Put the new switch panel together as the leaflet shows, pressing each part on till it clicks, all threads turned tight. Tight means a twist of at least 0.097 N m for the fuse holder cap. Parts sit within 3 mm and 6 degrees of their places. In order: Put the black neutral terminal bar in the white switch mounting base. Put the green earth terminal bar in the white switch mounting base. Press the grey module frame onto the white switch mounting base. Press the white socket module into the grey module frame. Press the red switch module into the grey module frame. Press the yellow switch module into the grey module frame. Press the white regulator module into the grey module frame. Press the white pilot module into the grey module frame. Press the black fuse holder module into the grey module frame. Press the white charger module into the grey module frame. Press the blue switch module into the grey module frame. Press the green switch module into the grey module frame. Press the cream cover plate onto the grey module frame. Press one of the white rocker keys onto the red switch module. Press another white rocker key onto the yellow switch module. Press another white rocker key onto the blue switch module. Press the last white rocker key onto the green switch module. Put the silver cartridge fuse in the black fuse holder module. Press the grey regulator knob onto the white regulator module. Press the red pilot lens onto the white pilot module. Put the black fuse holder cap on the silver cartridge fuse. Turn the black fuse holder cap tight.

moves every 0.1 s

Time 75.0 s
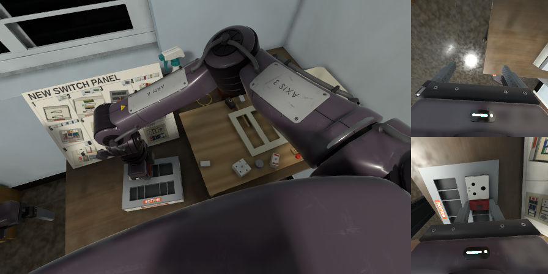C560 R446663304500600500484500599044e510560317 L375648259500600500594500534110e372553191 E480560

R502515499
R502512499
R502511499
R502507499
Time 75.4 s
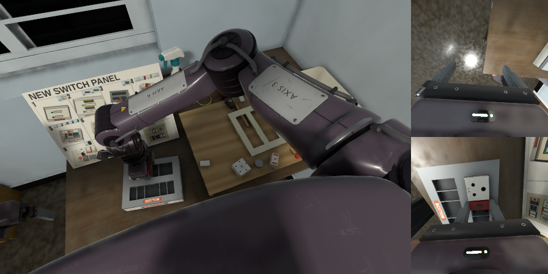C560 R446664304500600500484500599043e510560317 L374648260500600500594500534110e371553192 E480560

R502502499
hold
hold
hold
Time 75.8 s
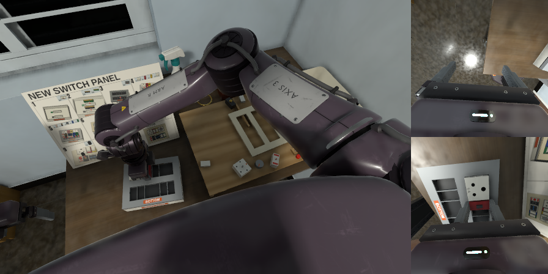C560 R447664303500600500484500599043e511560317 L375648259500600500594500534110e372553191 E480560

hold
R502500499500500500510
R501499499500500500507
hold
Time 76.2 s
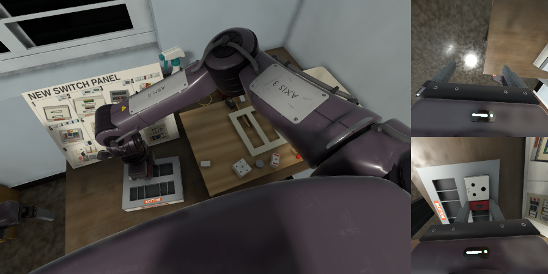C560 R447664303500600500484500599043e511560317 L375648259500600500594500534110e372553191 E480560

hold
hold
hold
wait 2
R503488500500500500506
